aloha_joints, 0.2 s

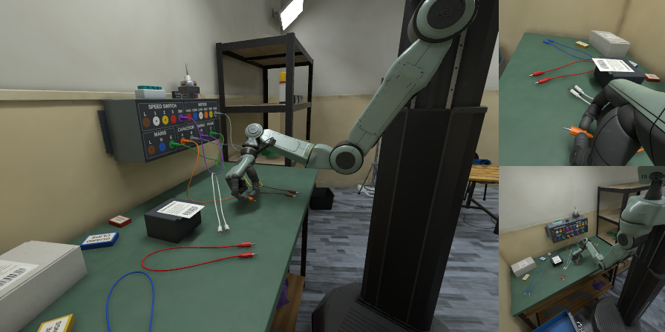R joints 74 21 86 44 -104 -45, 358 -410 840, 5 39 -92, 99 -16 -2, 0, tips 23 42 128, 25 67 131, 8 54 76, -13 51 68. Torso joints 636. Base. Camera 868 90 1173, -69 -67 -28, -69 73 -3
[1.292, 0.363, 1.499, 0.761, -1.820, -0.781, 0.00, 0.023, 0.042, 0.128, 0.025, 0.067, 0.131, 0.008, 0.054, 0.076, -0.013, 0.051, 0.068, 0.636, 0.000, 0.000, 0.000]

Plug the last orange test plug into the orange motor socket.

[1.293, 0.267, 1.672, 0.721, -1.697, -0.587, 0.00, 0.023, 0.049, 0.125, 0.026, 0.060, 0.128, 0.008, 0.054, 0.076, -0.013, 0.051, 0.068, 0.636, 0.000, 0.000, 0.000]
